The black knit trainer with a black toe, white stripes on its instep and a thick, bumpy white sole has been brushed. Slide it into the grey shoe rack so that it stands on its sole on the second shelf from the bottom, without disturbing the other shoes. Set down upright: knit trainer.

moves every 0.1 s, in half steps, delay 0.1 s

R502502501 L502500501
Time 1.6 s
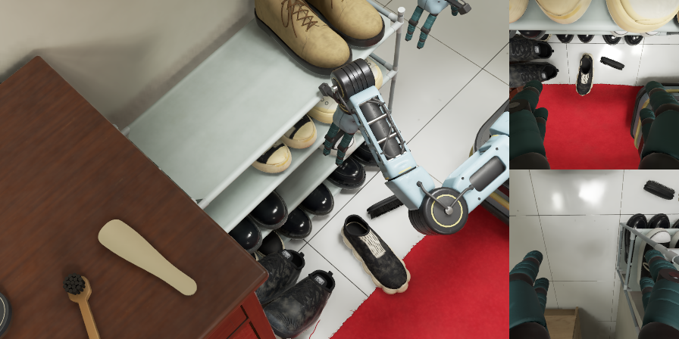C562 R563831509500600500429500430112t519434631i519566631m481566631r481434631e631787542 L509822427500600500571500571112t519566631i519434631m481434631r481566631e547800369

L509520490505502503500
L517548474513502512500e541574469
L528580456522502518500e579616452
L535602439527502524500e620636445
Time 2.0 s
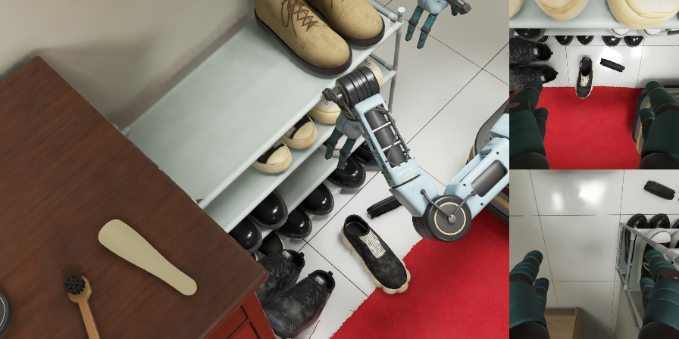C562 R563831509500600500429500430112t519434631i519566631m481566631r481434631e631788542 L511829424495600507572499570112t519566631i519434631m481434631r481566631e552810365

L541614432530504527500e655644452
L542618428530504529500e684638470
L544620429532504529500e702620493
L544622429532504527500
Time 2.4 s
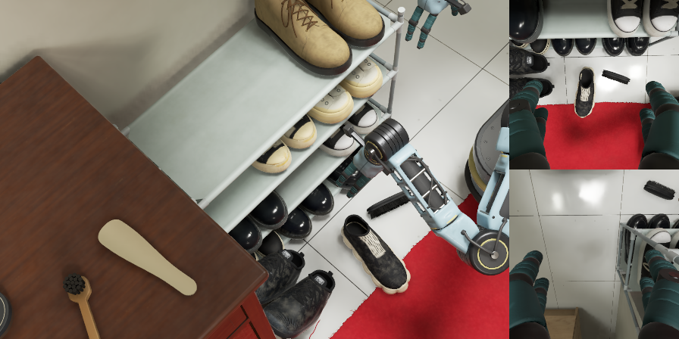C562 R563831509500600500429500430112t519434631i519566631m481566631r481434631e631788542 L517848413480595525574498568112t519566631i519434631m481434631r481566631e581834359

L544624429532504527500
L544624429532504527500
L544624429532504529500
L544624429532502529500
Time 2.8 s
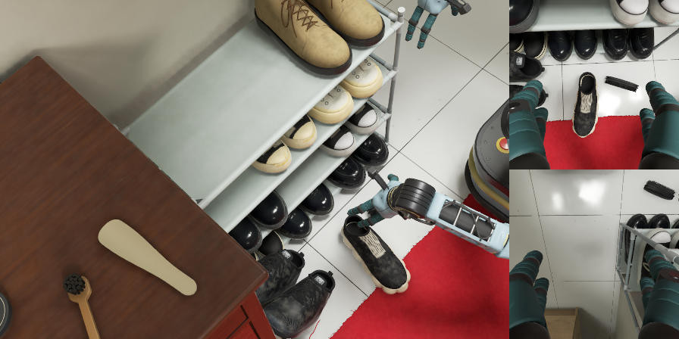C562 R563831509500600500429500430112t519434631i519566631m481566631r481434631e631788542 L525870400465582545576497565112t519566631i519434631m481434631r481566631e614845368

L544624429532502529500
L544624429530502529500
L544626429530504529500
L541626430530504529500
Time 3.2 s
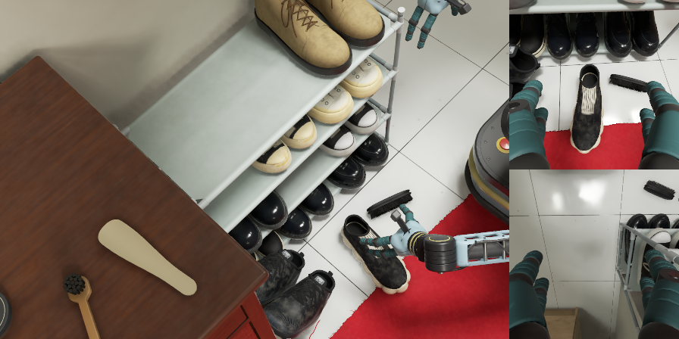C562 R563831509500600500429500430112t519434631i519566631m481566631r481434631e631788542 L530888390455568558578497563112t519566631i519434631m481434631r481566631e628848380

L541624430532504529500
L539622432532504529500
L537612437528504526500
L531596446523502523500
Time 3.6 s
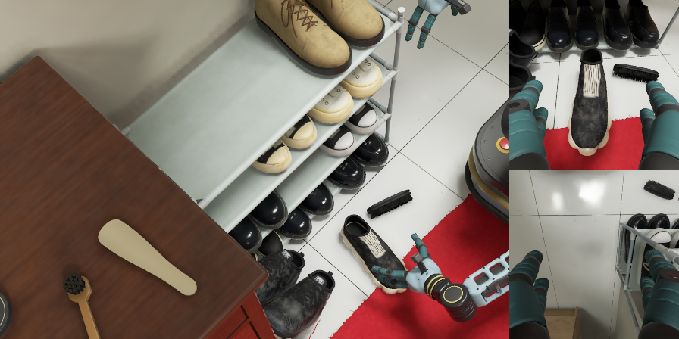C562 R563831509500600500429500430112t519434631i519566631m481566631r481434631e631788542 L537908379447547570580499561112t519566631i519434631m481434631r481566631e622853383

L522568464515502514500
L511538480
hold
hold
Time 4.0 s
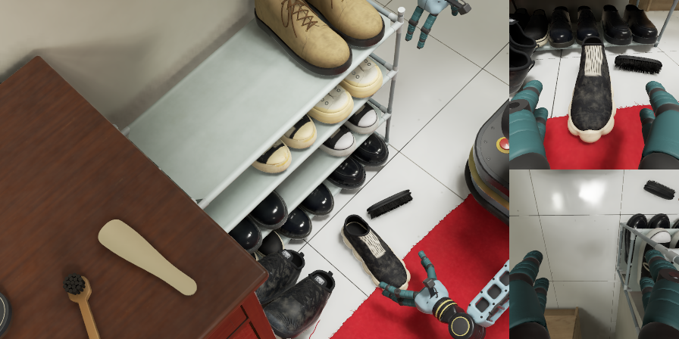C562 R563831509500600500429500430112t519434631i519566631m481566631r481434631e631788542 L540916375445538574580500560112t519566631i519434631m481434631r481566631e615855381

hold
L498504501
L491518512
L480536522
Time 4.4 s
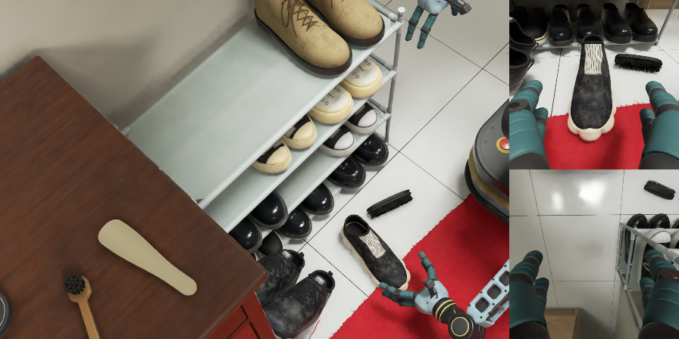C562 R563831509500600500429500430112t519434631i519566631m481566631r481434631e631788542 L539917376445539574580500560112t519566631i519434631m481434631r481566631e614855381

L470554534
L466564541
L466566543
L469560539
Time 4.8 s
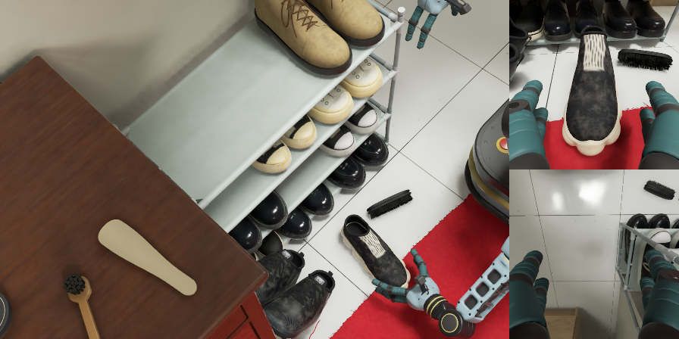C562 R563831509500600500429500430112t519434631i519566631m481566631r481434631e631788542 L534927382445539574580500560112t519566631i519434631m481434631r481566631e606858383

L473548532
L481538526
L488524515
hold
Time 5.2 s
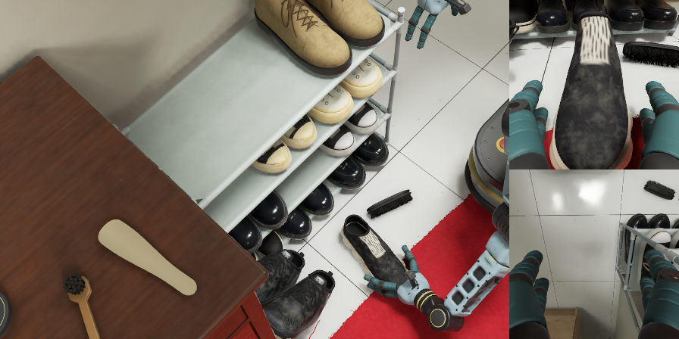C562 R563831509500600500429500430112t519434631i519566631m481566631r481434631e631788542 L531933386445539574580500560112t519566631i519434631m481434631r481566631e599859385

hold
hold
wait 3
L499502498
hold
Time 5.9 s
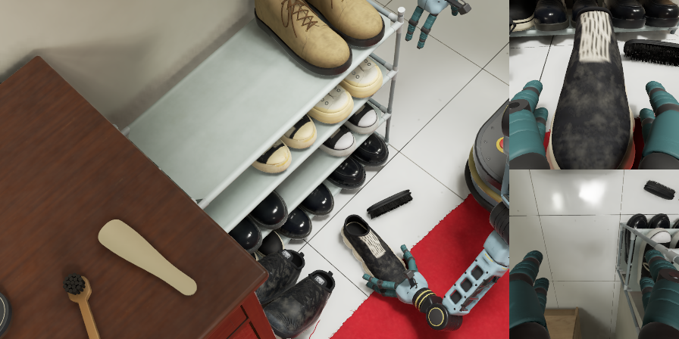C562 R563831509500600500429500430112t519434631i519566631m481566631r481434631e631788542 L530933386445539574580500560112t519566631i519434631m481434631r481566631e599859385

hold
L500502500
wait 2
Lt500495500i500505500m500505500r500495500
hold
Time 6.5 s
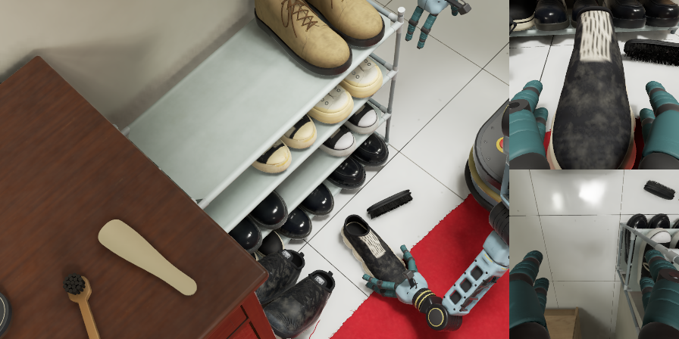C562 R563831509500600500429500430112t519434631i519566631m481566631r481434631e631788542 L530934386445539574580500560110t519563631i519436631m481436631r481564631e598859385

Lt500495500i500505500m500505500r500495500
Lt500495500i500505500m500505500r500496500
Lt500495500i500505500m500505500r500495500
Lt500496500i500504500m500504500r500496500
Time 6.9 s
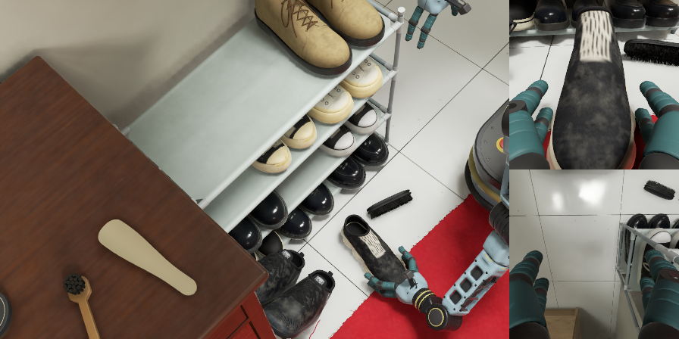C562 R563831509500600500429500430112t519434631i519566631m481566631r481434631e631788542 L530934386445539574580500560097t519556631i519443631m481442631r481557631e598859385

Lt500496500i500504500m500504500r500496500
Lt500496500i500504500m500499500r500501500
Lt500496500i500504500r500501500
Lt500496500i500504500
Lt500496500i500504500
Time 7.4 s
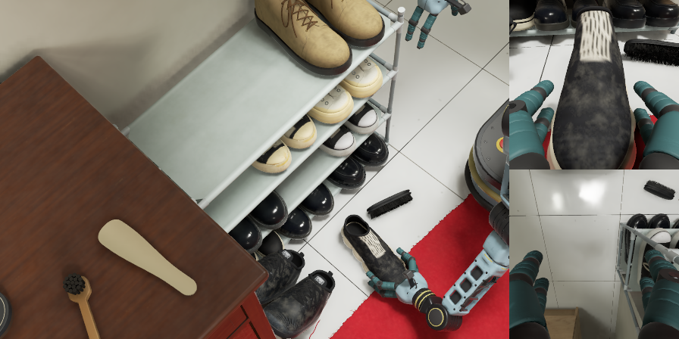C562 R563831509500600500429500430112t519434631i519566631m481566631r481434631e631788542 L530934386445539574580500560085t519550631i519449631m481441631r481558631e598859385

Lt500496500i500504500
Lt500496500i500504500
Lt500496500i500504500
Lt500496500i500504500
Lt500496500i500504500
Lt500495500i500504500
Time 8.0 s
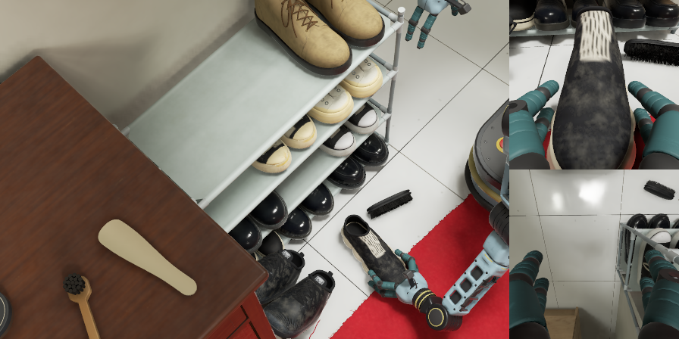C562 R563831509500600500429500430112t519434631i519566631m481566631r481434631e631788542 L530934386445539574580500560073t519544631i519454631m481441631r481558631e598859385

Lt500495500i500504500
Lt500501500i500505500
Lt500501500i500500499
Lt500491499i500513499m500514502r500486502
Lt500480498i500526497m500530502r500470502
Lt500474496i500537493m500540500r500460499
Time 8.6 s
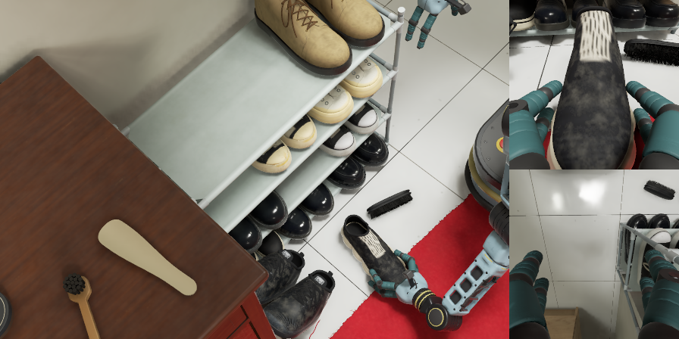C562 R563831509500600500429500430112t519434631i519566631m481566631r481434631e631788542 L530934386445539574580500560067t519542631i519458631m481444631r481556632e598859385

Lt500475496
Li500535492m500538499
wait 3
L500492500
L500474500
L500446500502498501500
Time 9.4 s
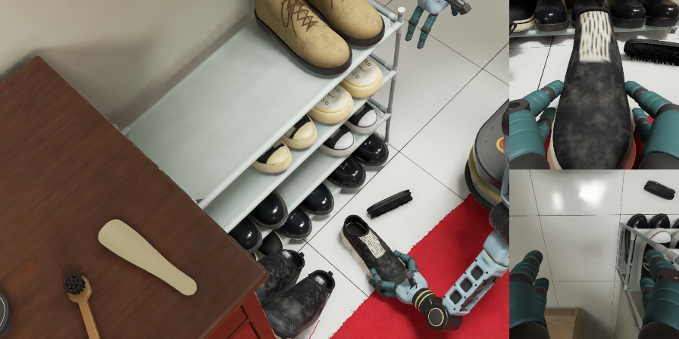C562 R563831509500600500429500430112t519434631i519566631m481566631r481434631e631788542 L530933386445540574580500560064t519540631i519459631m481445632r481555632e600860385

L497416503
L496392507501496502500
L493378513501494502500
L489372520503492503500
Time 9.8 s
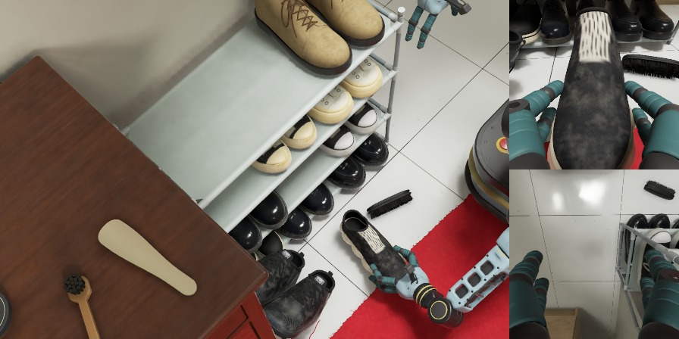C562 R563831509500600500429500430112t519434631i519566631m481566631r481434631e631788542 L529917387444540572579500562064t519540631i519459631m481445632r481555632e614858387

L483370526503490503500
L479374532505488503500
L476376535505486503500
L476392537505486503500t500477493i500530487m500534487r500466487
